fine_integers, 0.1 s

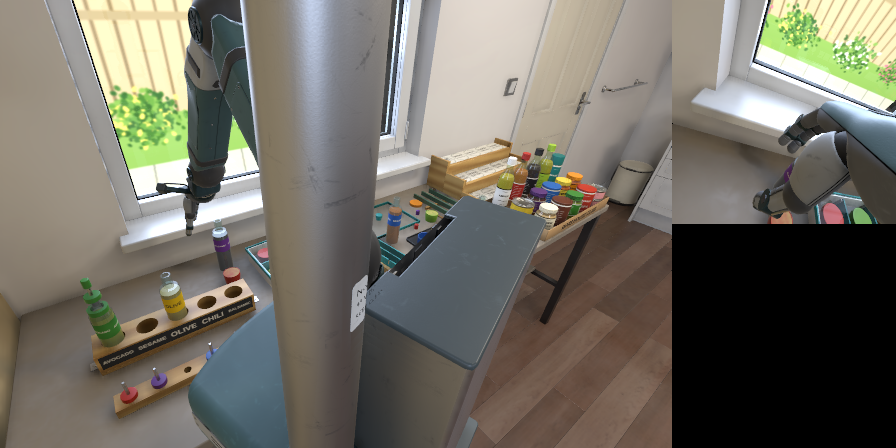R 637 -104 1025, 18 24 -95, 82 -57 1, 62, tips 15 8 124, 21 85 126, 4 85 125. Base. Camera -153 281 1518, 51 -68 -53, -79 -61 2
63747,-10381,102548,-26383,-13900,-4188,6218,1480,809,12431,2096,8528,12575,400,8526,12534,0,0,0

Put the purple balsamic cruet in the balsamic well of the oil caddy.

64255,-15686,101741,-27152,-11877,-5022,6219,1489,900,12466,2092,8534,12571,404,8533,12529,1,0,0
